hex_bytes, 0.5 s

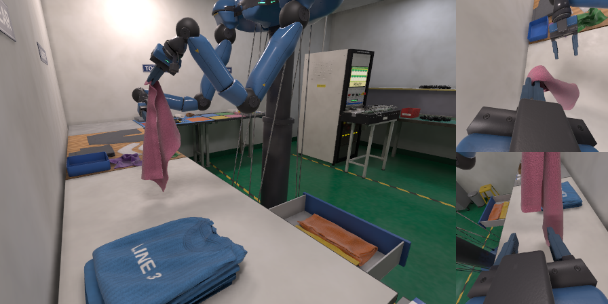R -325 171 1050, 55 47 -69, -79 0 -62, 61. L -279 -9 891, -68 65 33, 72 55 42, 4. Base. Camera 1278, 0 29 96, 100 1 0

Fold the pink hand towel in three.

80080080080080080058D7AD7BC7F17807833A7FFF800800800
